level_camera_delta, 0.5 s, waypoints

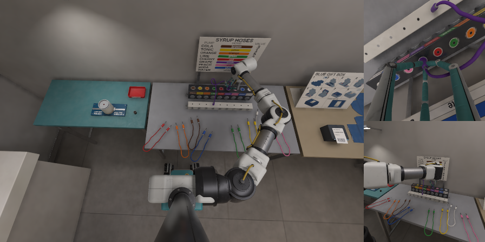R 366 1004 695, -8 98 16, -46 -18 87, 8, tips 0 -10 197, 8 7 199, -7 7 199. Base. Head 0 68. Camera 1144, 0 93 38, 100 0 0

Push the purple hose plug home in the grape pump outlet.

R498517499499500500554t500536483i457472471m546470469 B500500500
